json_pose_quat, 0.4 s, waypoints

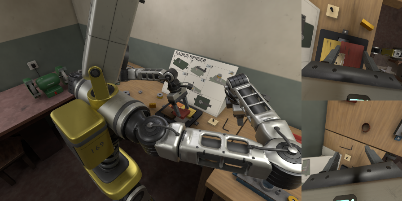R 463 -332 184, 39 -11 -91, -81 -51 -29, 78. L 424 -72 85, 0 -42 -91, -100 -1 0, 70. Base. Camera -163 -442 702, 54 57 -62, 69 -72 -6
{"right": {"position": [0.463, -0.332, 0.184], "rotation": [0.055, -0.844, 0.494, -0.202], "gripper": 0.078}, "left": {"position": [0.424, -0.072, 0.085], "rotation": [0.152, 0.694, -0.687, 0.152], "gripper": 0.070}, "base": [0.000, 0.000, 0.000]}

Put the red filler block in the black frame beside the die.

{"right": {"rotation": [0.055, -0.843, 0.495, -0.202]}, "left": {"position": [0.424, -0.074, 0.063], "rotation": [0.154, 0.692, -0.688, 0.154], "gripper": 0.057}}
